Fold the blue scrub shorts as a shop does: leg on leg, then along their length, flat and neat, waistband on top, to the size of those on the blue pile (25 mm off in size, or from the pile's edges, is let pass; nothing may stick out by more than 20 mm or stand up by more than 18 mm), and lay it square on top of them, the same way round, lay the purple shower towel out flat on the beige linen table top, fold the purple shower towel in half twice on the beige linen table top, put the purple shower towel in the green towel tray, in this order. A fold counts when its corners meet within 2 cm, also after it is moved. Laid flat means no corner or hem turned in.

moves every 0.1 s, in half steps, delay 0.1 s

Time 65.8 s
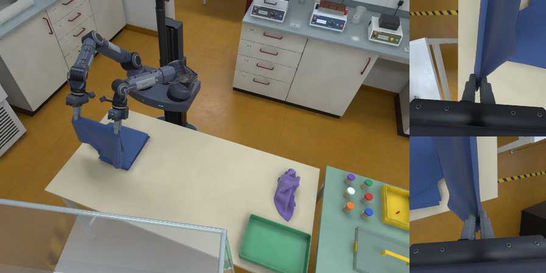C550 R348777503483588456469453417007e355730608 L403777482484588456531547583008e474735555

hold
hold
hold
hold
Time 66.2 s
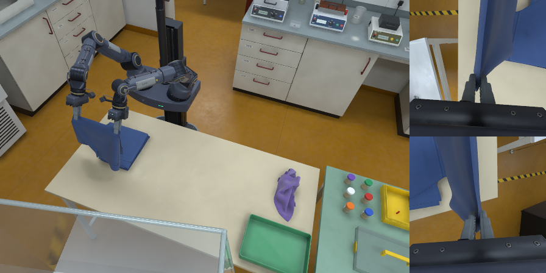C550 R348777503483588456469453417007e355730608 L403777482484588456531547583008e474735555

hold
hold
hold
hold
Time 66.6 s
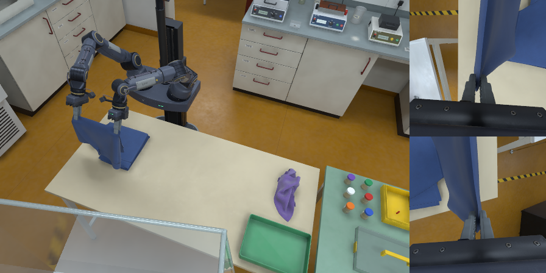C550 R348777503483588456469453417007e355730608 L403777482484588456531547583008e474735555

hold
hold
hold
hold
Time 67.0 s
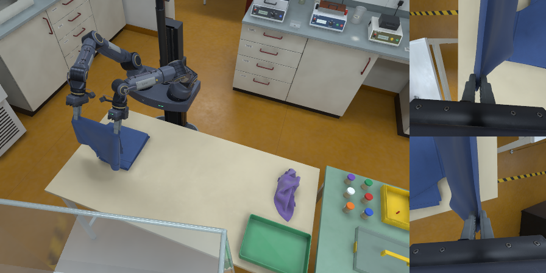C550 R348777503483588456469453417007e355730608 L403777482484588456531547583008e474735555

hold
hold
hold
hold
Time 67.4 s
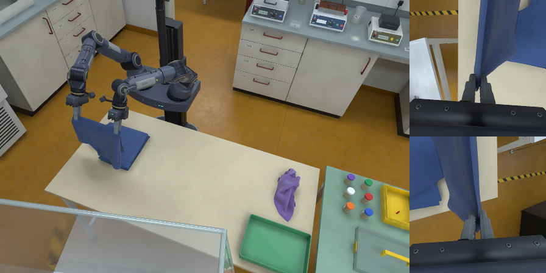C550 R348777503483588456469453417007e355730608 L403777482484588456531547583008e474735555

hold
hold
hold
R501500502 L503500503
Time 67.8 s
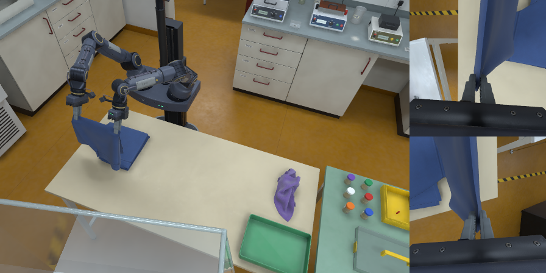C550 R348777503483588456469453417007e355730608 L403777482484588456531547583008e474735555

R503504501498500501500 L503504503498500501500
R503510501 L503510503
R503514501496500502500 L503516503496500502500
R503524501496500502500 L503522503495500502500
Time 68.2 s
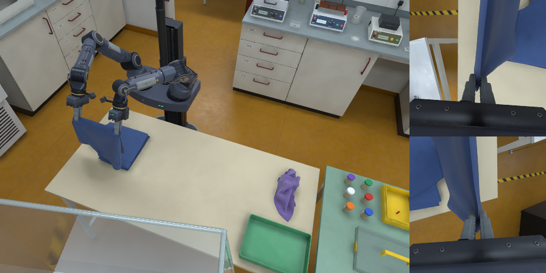C550 R348778503483588455469452418007e355730608 L403779482484588456531547583008e475735555

R504528500495500502500 L503526503495500502500
R504530500495500502500 L505530502495500502500
R505532502495500502500 L506534504495500502500
R505534502495500502500 L505534506494500501500
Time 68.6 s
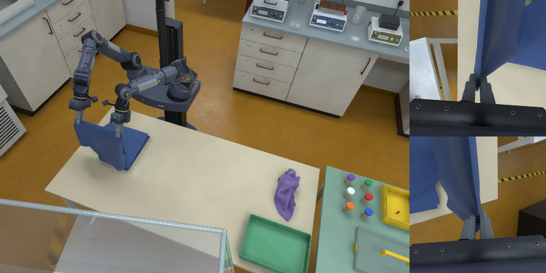C550 R349785502482586453470449419007e354730609 L404785482482586453530551581008e478734556

R504534505495500502500 L503534507494500501500
R505534511494500501500 L505534511495500502500
R505532515494500501500 L507534515495500502500
R506532519495500502500 L508532518495500502500
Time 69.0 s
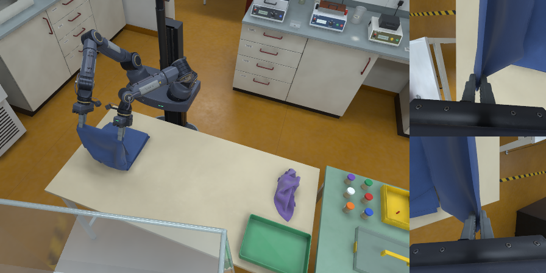C550 R350793503481584449471446421007e354729610 L404793483481584449529554579008e480733557

R507530521495500502500 L507530521495500502500
R508526523495500502500 L508528523495500502500
R509524524495500502500 L507526525
R511524528 L511522528496500502500
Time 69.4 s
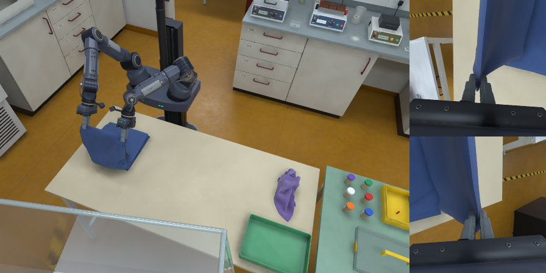C550 R351800507480582446472442423007e354727613 L406800487480582446528558577008e482731559

R510524531496500502500 L511522530496500502500
R511518530 L511520530496500500500
R511516530498500501500 L511518530496500500500
R510512526496500500500 L510512526
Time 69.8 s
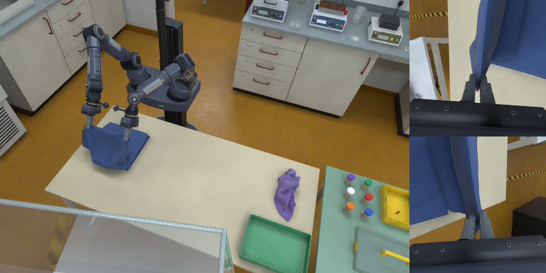C550 R353806513479580444472440425007e356724616 L408806493479580444527560575008e484728561

R508510523 L508508523498500501500
R505504515 L505504515
R502502510 L504502509
hold
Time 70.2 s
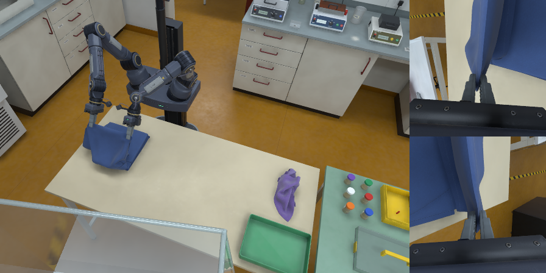C550 R355808518479579442472439426007e357723619 L410808498479579442527561574008e484726564

hold
hold
hold
R501494502 L501494502
R501484502e497488499 L501484502e504490494
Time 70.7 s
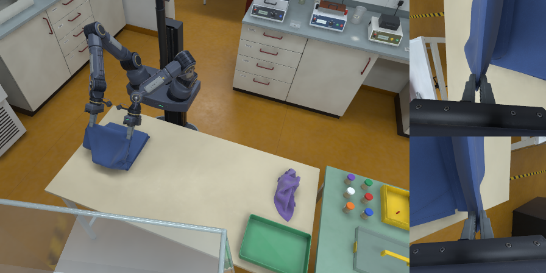C550 R355808518479579443472439426007e357723619 L410808498479579442527561574008e484726564

R501468502e499470498 L501468502e504474494
R501454502e500460500 L502456504e501460497
R502446504e499458503 L502448504e501458502
R499448503e499458503 L501448502e503458501
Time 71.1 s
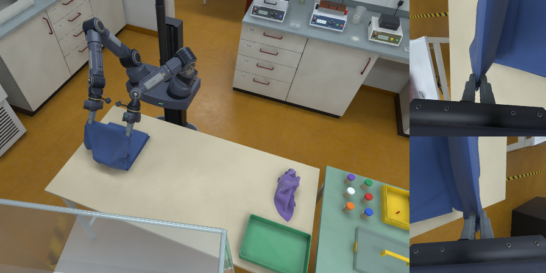C550 R355801518479579443472439426007e357717620 L410801498479579442527561574008e485721564

R499454503e499460498 L501454502e499460498
R501462502e498462496 L501462502e498462496
R501458502e500460496 L501458502498500501500e499460498
R501456502e501460497 L501456502e499460498
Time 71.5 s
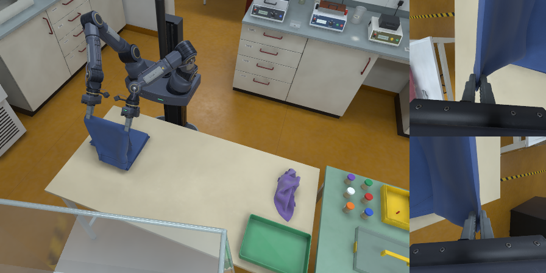C550 R355791518479579443472439426007e357708620 L410791498479579442527561574008e486712564

R501456502e501460497 L501456502e497460499
R501462502e500462496 L501462502e497462497
R501470502e500464491 L501470502e496464495
R501482502e501476493 L501482502e496476495
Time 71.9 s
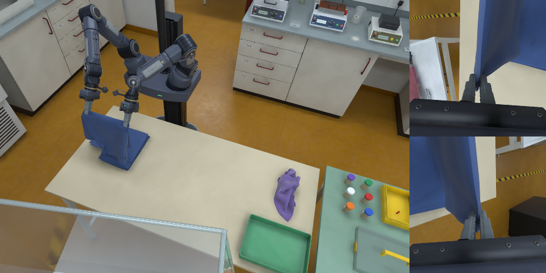C550 R355782518479579443472439426007e357699620 L410782498479579442527562574008e485703564

R502494504498500501500e500492496
hold
R501496502
hold
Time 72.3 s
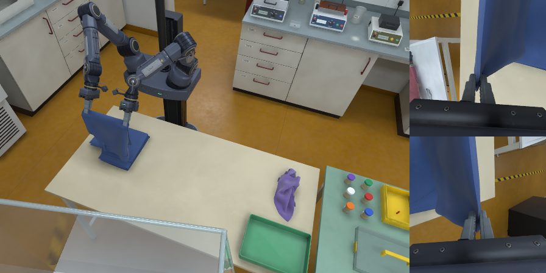C550 R355781518479579442473438426007e357695619 L410782498479579442527562574008e485700563

hold
hold
R498496496 L500496496
R496496491 L498496490
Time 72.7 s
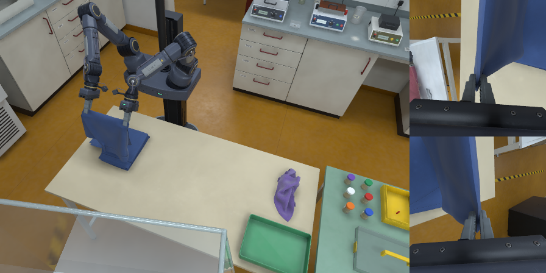C550 R355781518479579442473438426007e357696619 L410781498479579442527562574008e485700563

R493496479498500501500 L494496481498500501500
R488494468 L489492470
R485492456496500502500 L484492455496500502500
R480492447 L481492445
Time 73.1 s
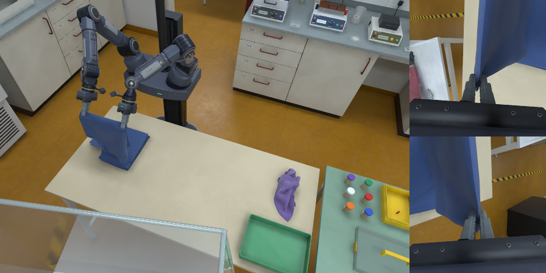C550 R353781512479578442473438427007e356697616 L407781492479578442527562574008e483701561

R479494439496500502500 L480494441496500502500
R478494437495500502500 L478494437495500502500
R478496437495500502500 L478496437495500502500
R477496440495500502500 L479496439495500502500
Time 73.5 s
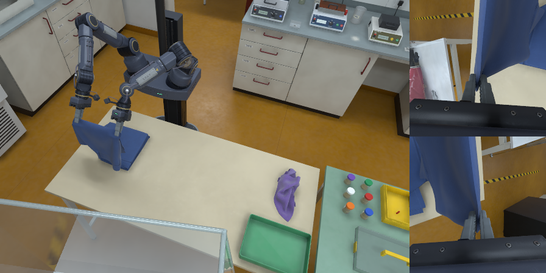C550 R348780498478577440474436428007e354704607 L402780478478577440526564572008e478708555

R476498438495500502500 L478496437495500502500
R478498437495500502500 L478498437495500502500
R478502437495500502500 L478502437492500501500
R477504436493500503500 L477506436492500501500
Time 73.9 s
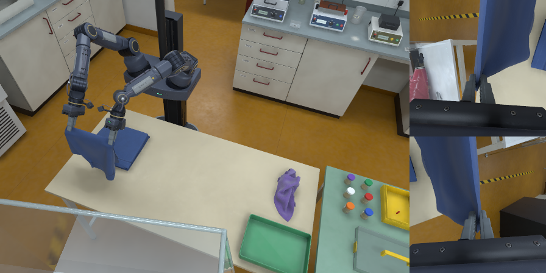C550 R343780484477575438475433430007e353712598 L397780464477575437525567570008e472716549

R478508437493500503500 L478508437493500503500
R479512439495500502500 L479510439
R482514447494500501500 L480514447495502502500
R483518453494500501500 L484518455493502503500
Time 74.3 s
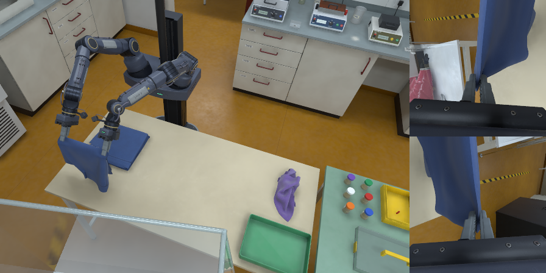C550 R338783470476572435476431432007e354724587 L392783450476572435525569568008e464728543

R487522466495500502500 L489522466
R492524477 L491522476
R496518486496500502500 L495518485496498500500
R497510493 L499510494
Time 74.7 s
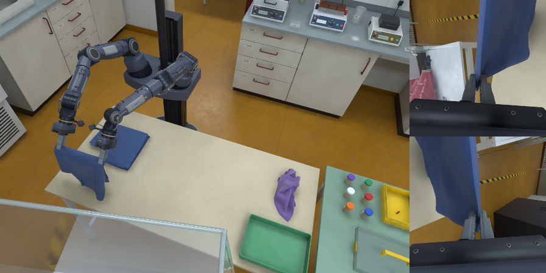C550 R335789463476570433476429434007e356736580 L389789442475570433524571566008e457739540

L500502500498500501500
hold
R503498503
hold
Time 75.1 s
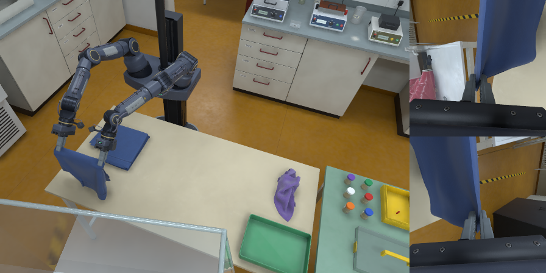C550 R334790462475570433476428435007e356738579 L389790442475569432524572565008e456742540

hold
hold
R502496504
L502496505
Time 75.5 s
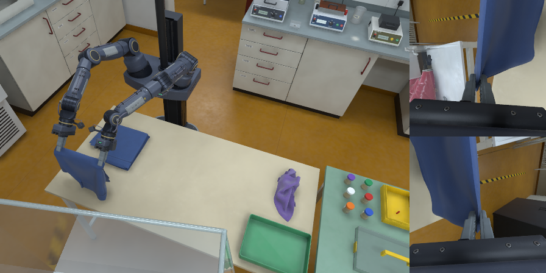C550 R334790462475570433476428435007e356738579 L389790442475569433524572565008e456742540

R502496504
hold
R502496504
hold
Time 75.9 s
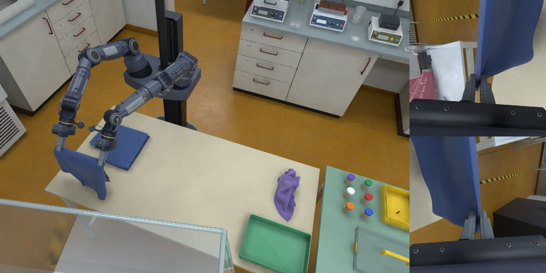C550 R334790462475570433476428435007e356738579 L389790442475569433524572565008e456741540

hold
R506500513504500498500 L505500511504500498500
R508504523510500498500 L508504523510500498500
R510508533514502496500 L512508532514500496500
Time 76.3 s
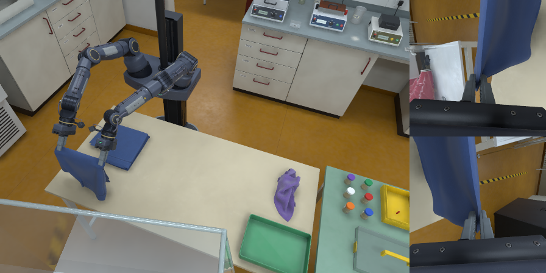C550 R335790463476571434476430433007e356737580 L389790443476571434525570567008e456741540

R513510538517502494500 L515512537517500494500
R514512540519500494500 L516512539519500494500
R514512540518500492500 L516512539521500493500
R515512542521500493500 L516512539521500493500e501508497
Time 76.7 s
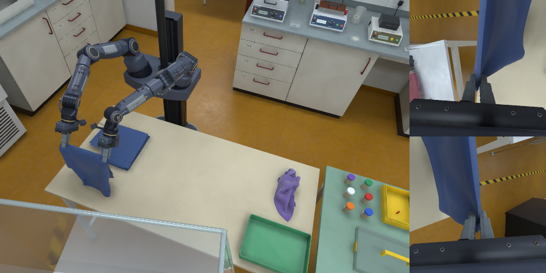C550 R338793471479581445472441424007e355734581 L392793451479581445528559576008e458738540

R516510539521500493500 L514512540519500494500e503508497
R516510539519500494500 L516512541518500492500e501506497
R514510540519500494500 L516510541521500493500
R511508534517500494500 L511508534517500494500
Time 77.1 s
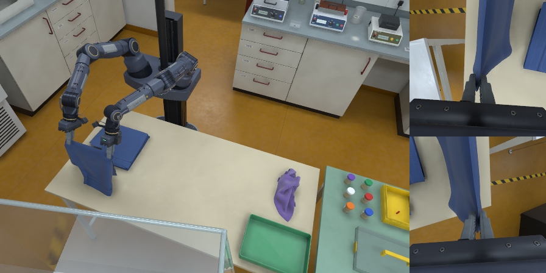C550 R341796479484589457469454416007e354733582 L395796459484589457531545584007e460738540

R510506526514500496500 L510506526513500494500
R507504515507500497500 L505502515
R503500507
L502498504
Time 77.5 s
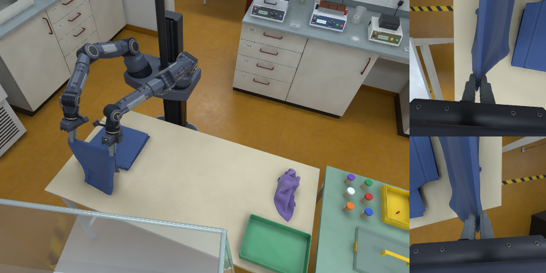C550 R342798483487593465468462413007e354733582 L397797463487593464532538587007e459738540

hold
hold
R502504505502500499500 L504504505503500501500
R502514510504500500500 L505514511504500500500
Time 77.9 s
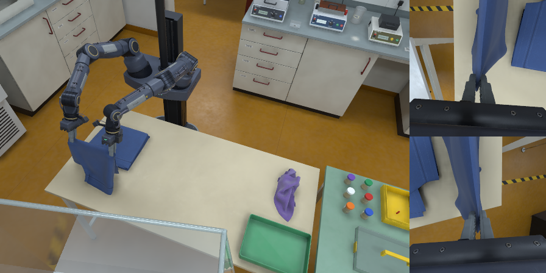C550 R342798483487593465468462413007e354733582 L397798463487593464532538587007e459738540

R505524515508500499500 L508526518508500499500
R506530523510500498500 L509530524509500496500
R509524529512500497500 L511524528511500495500
R510514533514500496500 L512514532514500496500
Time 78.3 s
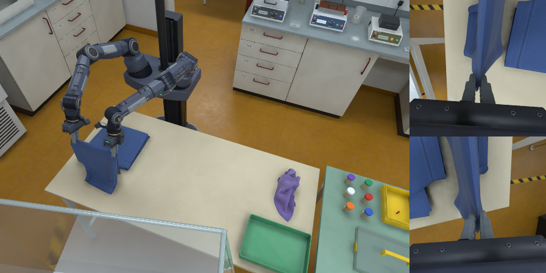C550 R343804487489595471468468411007e354735582 L398804467489595470533532589007e460740539

R512506536515500493500 L514506535515500495500
R513504538515502493500 L515504537515500495500
R514502540515500495500 L516504539515500495500
R516502541515500495500 L517504543517500494500
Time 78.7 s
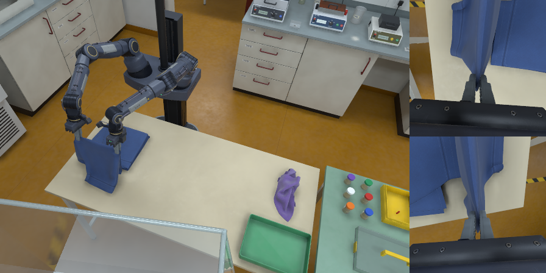C550 R346806494493598481466479408007e353734583 L401806474493598481534521592007e462739539

R515504542514500496500e488498508 L515502544513500494500
R515504544512500497500 L515502544509502496500
R515502544509500496500 L515502544510500498500
R516502545507500497500 L518502545510500498500
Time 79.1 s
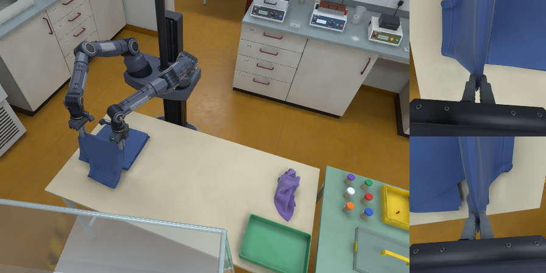C550 R349807503496599490466489407007e351732585 L404807483496599490535511593007e465736539

R516502545508500499500 L516502545509500496500
R515502544508500499500 L515500544507500497500e520492500
R511502534507500497500 L514502535505500498500
R509500524 L511500524504500498500
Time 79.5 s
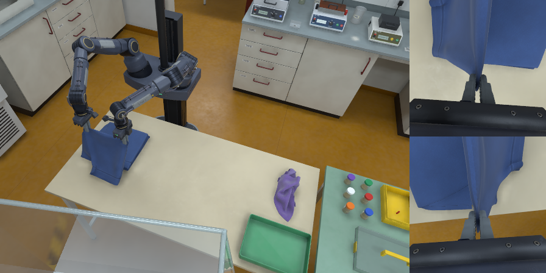C550 R353808512498600495465495406007e348727589 L407808492498600496535505594007e470732540

L506498513
hold
hold
hold
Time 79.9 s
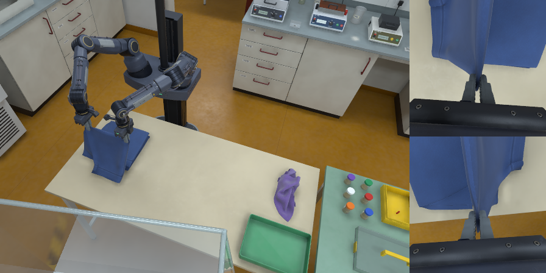C550 R353808513499600497465496406007e348726591 L408808494499600497535504594007e472731540

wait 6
R503500512 L505500511
R507502521 L507502521
R510504533498500501500 L510506531496500502500
R514508540496500502500 L513510538
